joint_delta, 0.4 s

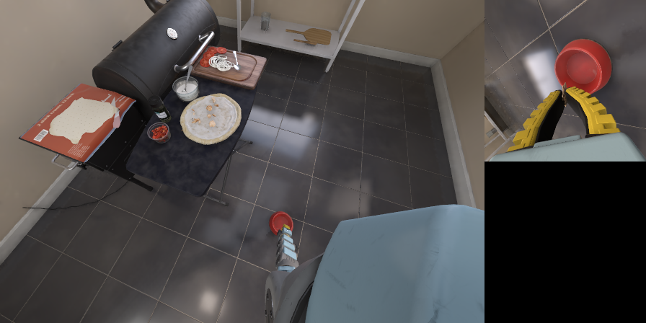R joints 76 -7 8 12 34 1 -93, -16 -202 166, -7 -54 -84, 12 83 -54, 2. Torso joints 19. Base. Camera 239 -58 1346, 13 -40 -91, -95 -31 0

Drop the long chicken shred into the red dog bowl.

R352529505454541514579498 B500500500
